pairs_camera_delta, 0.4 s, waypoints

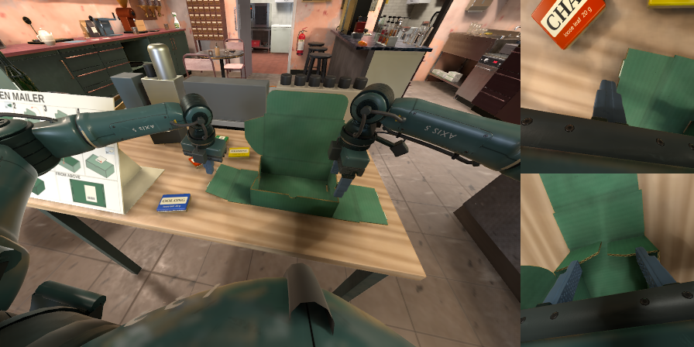R 208 20 471, -1 72 69, -20 68 -71, 78. L -162 -13 559, -8 62 78, 98 20 -6, 0. Base. Head 11 43. Camera 413, 0 -73 -68

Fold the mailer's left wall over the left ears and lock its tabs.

R: position x=+0 y=+10 z=+9 rotation rx=-0.5 ry=-0.1 rz=+0.1 grip=+1 | L: position x=+10 y=+20 z=+16 rotation rx=-0.5 ry=+1.3 rz=-1.5 grip=+1 | base forward=+0 left=+0 turn_left=+0.0
